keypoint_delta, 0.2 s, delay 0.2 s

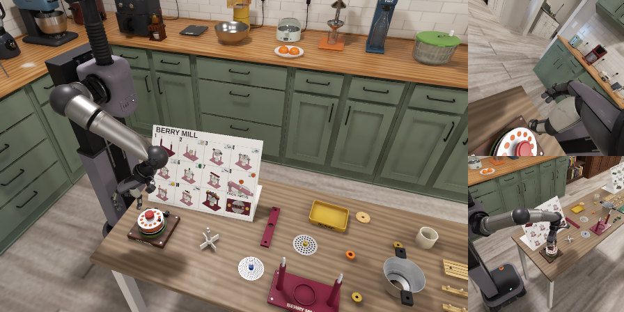R -343 750 656, -6 98 -17, -100 -6 0, 45, tips 13 10 104, 20 69 105, 5 68 105, -8 34 56. Base. Camera 921, -1 64 77, 100 1 0

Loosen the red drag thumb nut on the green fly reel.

R501515489518500552510508531t500500500i500500500m500500500r500500500 B500500500
